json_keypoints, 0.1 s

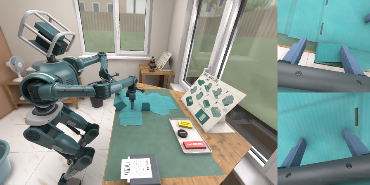R 535 -15 795, 0 0 -100, -4 -100 0, 79. L 431 147 834, 57 -2 -82, -5 -100 0, 70. Base. Camera 460 -865 1329, 13 89 -44, 99 -13 3
{"right": {"points": [534.3, -15.2, 914.8, 536.4, 34.2, 794.7, 532.7, -64.9, 794.9]}, "left": {"points": [362.9, 149.9, 933.0, 428.8, 102.1, 834.0, 432.9, 192.3, 834.3]}, "base": [0.0, 0.0, 0.000]}

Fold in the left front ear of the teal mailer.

{"right": {"points": [535.2, -13.7, 899.9, 536.4, 34.9, 779.3, 532.8, -64.9, 780.4]}, "left": {"points": [364.7, 150.3, 931.9, 430.1, 102.3, 832.6, 434.4, 192.5, 832.8]}, "base": [-0.2, 0.0, 0.000]}
